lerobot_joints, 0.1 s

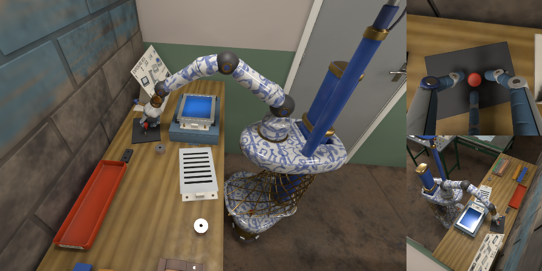R joints 8 50 -2 75 2 28 113, 733 -115 893, 45 -9 -89, -51 -84 -17, 44, tips 0 -29 147, 27 15 147, -26 15 146. Torso joints 518. Base. Camera 499 760 1612, -7 -73 -68, -100 6 3
{"j1.pos": 7.9, "j2.pos": 49.7, "j3.pos": -2.5, "j4.pos": 74.6, "j5.pos": 1.8, "j6.pos": 28.4, "j7.pos": 113.2, "grip.pos": 31, "thumb_x.pos": 0.0, "thumb_y.pos": -29.2, "thumb_z.pos": 146.7, "index_x.pos": 26.6, "index_y.pos": 15.4, "index_z.pos": 146.5, "middle_x.pos": -26.3, "middle_y.pos": 15.0, "middle_z.pos": 146.4, "t1.pos": 518.5, "forward.pos": 0.0, "left.pos": 0.0, "turn_left.pos": 0.0}

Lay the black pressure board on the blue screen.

{"j1.pos": 8.0, "j2.pos": 51.5, "j3.pos": -2.5, "j4.pos": 73.3, "j5.pos": 2.0, "j6.pos": 27.7, "j7.pos": 113.0, "grip.pos": 17, "thumb_x.pos": 0.0, "thumb_y.pos": -17.2, "thumb_z.pos": 146.7, "index_x.pos": 16.6, "index_y.pos": 9.4, "index_z.pos": 146.5, "middle_x.pos": -16.3, "middle_y.pos": 9.0, "middle_z.pos": 146.4, "t1.pos": 518.5, "forward.pos": -0.1, "left.pos": 0.0, "turn_left.pos": 0.0}
